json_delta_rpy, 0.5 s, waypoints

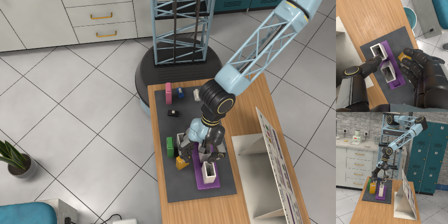R 802 -41 175, 30 -14 -94, -42 -91 0, 53, tips 0 -40 176, 30 37 178, 0 37 178, -30 37 177. Camera 1148 -178 1229, -45 3 -89, 9 100 -1

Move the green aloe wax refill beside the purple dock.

{"arm": {"position": {"x": -42.4, "y": -46.1, "z": -5.8}, "rotation": {"roll": 1.4, "pitch": 3.3, "yaw": -34.9}, "grip": 0.36, "thumb": {"thumb_x": 0.0, "thumb_y": -0.1, "thumb_z": 0.0}, "index": {"index_x": 0.0, "index_y": 0.2, "index_z": 0.0}, "middle": {"middle_x": 0.0, "middle_y": -0.4, "middle_z": -0.1}, "ring": {"ring_x": 0.0, "ring_y": 0.4, "ring_z": -0.1}}}
